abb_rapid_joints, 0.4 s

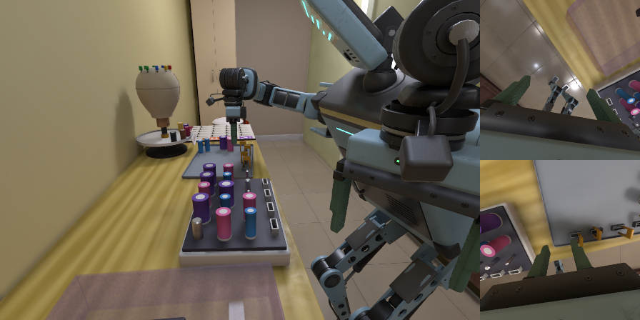R joints 131 69 -78 120 -78 105 -111, 423 -335 152, 0 0 -100, -27 -96 0, 41. L joints 19 125 31 119 126 -84 69, 404 331 219, 0 0 -100, 47 -88 0, 110. Torso joints 313. Base. Camera 619 498 414, -23 -90 -38, -97 26 -2
T_ROB_R: MoveAbsJ [130.9,69.4,-77.7,120.5,-77.6,105.1,-111.4], vmax, fine, tool0;
T_ROB_R: g_MoveTo 40.9;
T_ROB_L: MoveAbsJ [18.8,125.3,31.3,118.6,125.8,-84.4,69.5], vmax, fine, tool0;
T_ROB_L: g_MoveTo 110.0;
Set_torso [313.3];
Set_base [0.0,0.0,0.0];

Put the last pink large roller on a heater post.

T_ROB_R: MoveAbsJ [127.5,82.8,-75.6,116.2,-81.1,106.5,-128.8], vmax, fine, tool0;
T_ROB_L: MoveAbsJ [18.8,125.3,31.3,118.6,125.8,-84.5,69.5], vmax, fine, tool0;
Set_base [0.1,0.1,0.0];
